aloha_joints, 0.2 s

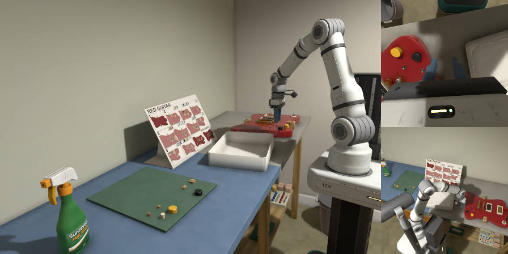R joints 120 18 112 0 50 -37, -176 -405 132, -1 0 -100, 99 12 -1, 34. Torso joints 513. Base. Camera 1174 203 501, -70 -66 -26, -68 74 -5
[2.095, 0.314, 1.953, -0.008, 0.870, -0.642, 0.31, 0.513, 0.000, 0.000, 0.000]

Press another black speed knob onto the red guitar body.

[1.965, 0.235, 2.044, -0.002, 0.864, -0.516, 0.31, 0.513, 0.000, 0.000, 0.000]
